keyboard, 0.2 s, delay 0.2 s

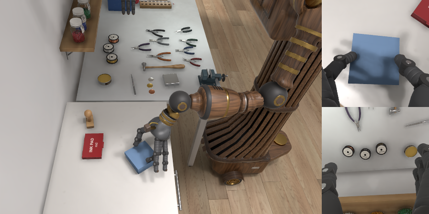R -113 668 1240, 0 100 0, 6 0 -100, 126, tips 0 -75 145, 23 74 147, 0 74 147, -23 74 147. L -8 858 529, -51 78 -37, -59 0 80, 62, tips 0 41 145, 23 -100 132, 0 -38 147, -23 -103 129. Camera 1782, 5 75 66, 100 -7 0

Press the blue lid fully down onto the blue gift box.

L> f4 s1
